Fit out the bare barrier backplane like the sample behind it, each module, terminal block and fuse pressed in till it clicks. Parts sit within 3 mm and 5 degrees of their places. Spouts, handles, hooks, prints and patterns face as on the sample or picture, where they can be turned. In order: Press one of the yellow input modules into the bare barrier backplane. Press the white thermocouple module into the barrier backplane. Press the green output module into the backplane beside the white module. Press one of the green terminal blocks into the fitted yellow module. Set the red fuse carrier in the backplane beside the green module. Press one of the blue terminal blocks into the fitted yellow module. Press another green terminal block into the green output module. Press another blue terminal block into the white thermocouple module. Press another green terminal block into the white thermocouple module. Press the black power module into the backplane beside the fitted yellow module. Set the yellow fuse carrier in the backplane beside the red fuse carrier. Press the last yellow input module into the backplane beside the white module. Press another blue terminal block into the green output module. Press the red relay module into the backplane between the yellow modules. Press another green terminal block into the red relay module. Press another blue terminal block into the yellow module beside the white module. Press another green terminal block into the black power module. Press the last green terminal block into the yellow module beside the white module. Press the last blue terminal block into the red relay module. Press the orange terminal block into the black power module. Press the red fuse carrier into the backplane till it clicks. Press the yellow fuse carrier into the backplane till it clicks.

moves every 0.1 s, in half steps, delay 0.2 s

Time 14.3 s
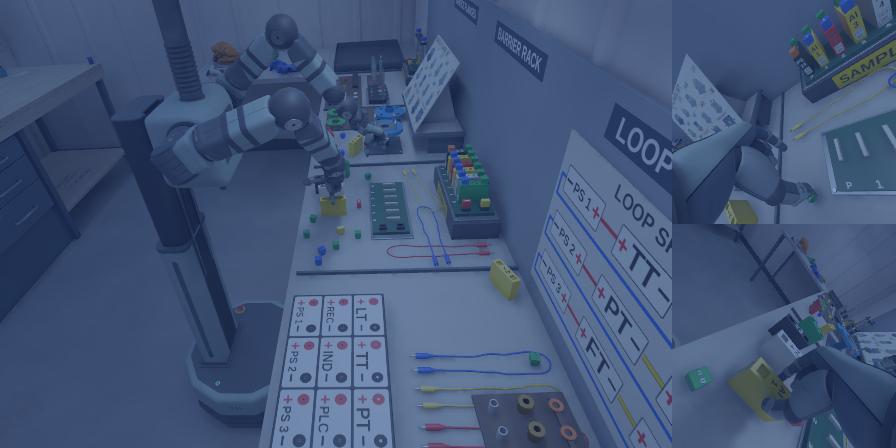C537 R484684535500600500495500600013t513521605i513556605m505536562r492534556e468582469 L522663577500600500415500447033t513492605i513429605m505464563r492466556e457560559

Rt500505500i499500500
Rt501505499i501495499r500500499
Rt501510497i502490497m500500498r500500498
Rt501513495i502485495m500500497r500500497
R498496500i502485495
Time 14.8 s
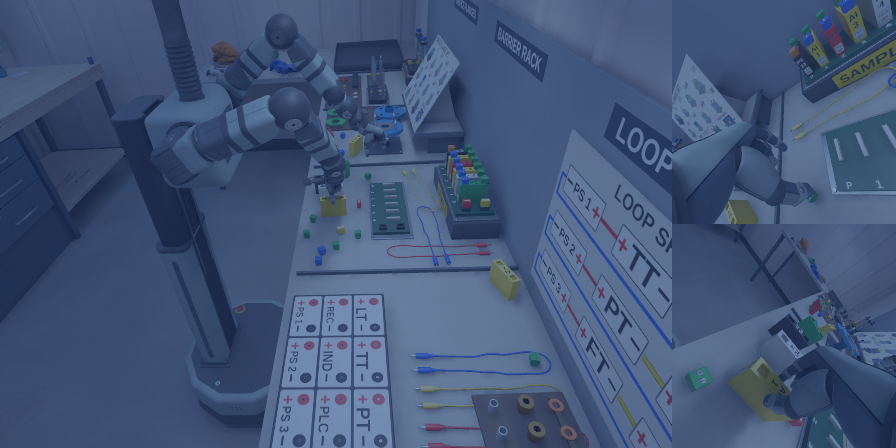C537 R484684535500600500495500600009t513524605i513555606m505536562r492534555e468582469 L522663577500600500415500447033t513492605i513429605m505464563r492466556e457560559

R498476500t501514496i502485495m500500497r500500498
R498452498r500500498e490474484
R504428488m500500497r500500498
R512412476500502500500
R522412456500504500500m500500497r500500498
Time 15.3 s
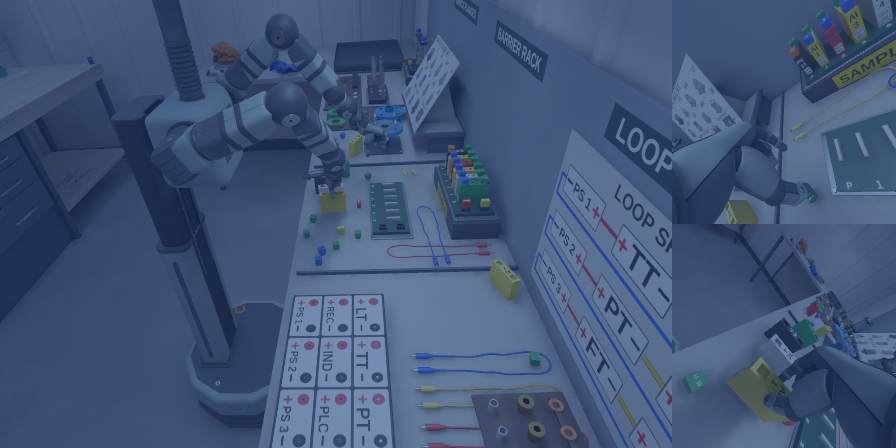C537 R484677535500600500495500600008t513524604i513554605m505537558r492534552e467579467 L522663577500600500415500447033t513492605i513429605m505464563r492466556e457560559

R532422438500506500500
R540440424500506500500
R546456414500506500500m500501498r500501498
R548470410500508500500
R550480408500508500500
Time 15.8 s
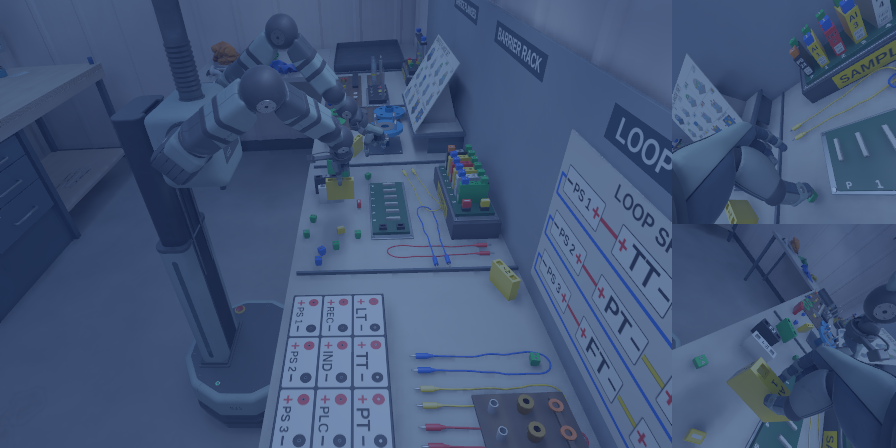C537 R494657517500600500500500600009t513524604i513554605m505537554r492534549e457565452 L522663577500600500415500447033t513492605i513429605m505464563r492466556e457560559

R550486406500508500500
R550490408500508500500r500501499
R550490408500508500500
R550490408498508500500
R550488406498508500500
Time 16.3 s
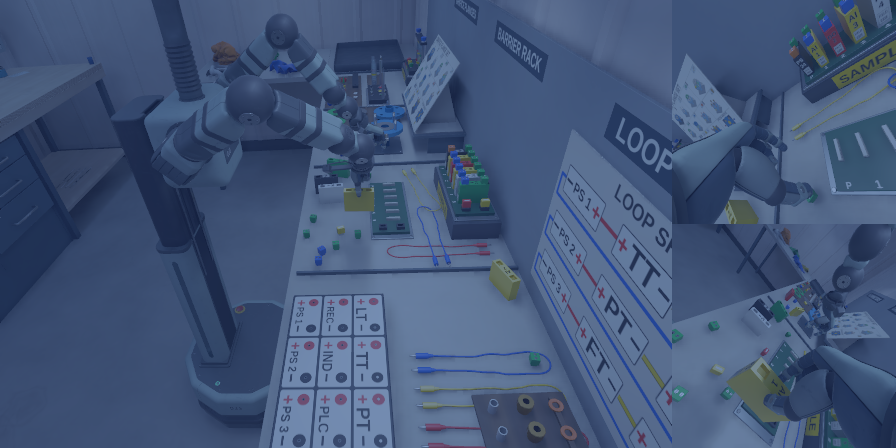C537 R508653492500600501507499600009t513524604i513554605m505538553r492535547e454567440 L522663577500600500415500447033t513492605i513429605m505464563r492466556e457560559

R548488408500508500500
R546488414500508500500
R542490422498508500500
R532492440498506500500
R520494460500504500500
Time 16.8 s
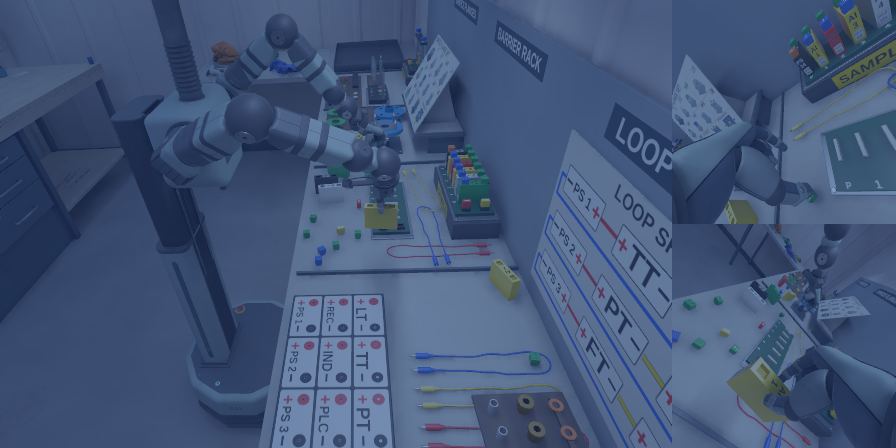C537 R522651468500600500515500599009t513524604i513554605m505538553r492536547e455574434 L522663576500600500415500447033t513492605i513429605m505464563r492466556e457560559

R510494480
hold
hold
R496498504
B500501501
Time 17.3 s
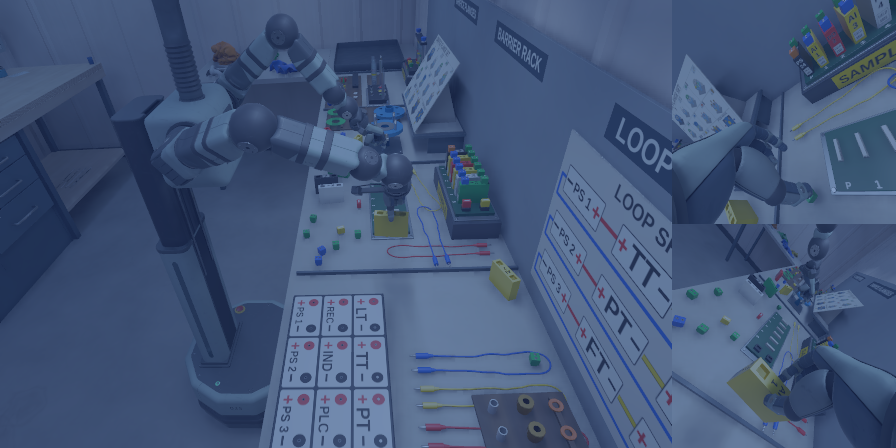C537 R525650462500600500516500599009t513524604i513554605m505538553r492536547e456576433 L522663577500600500415500447033t513492605i513429605m505464563r492466556e457560559

B500510510
B501524526
B501538540
L498504520498498500500 B500543545
B500538539
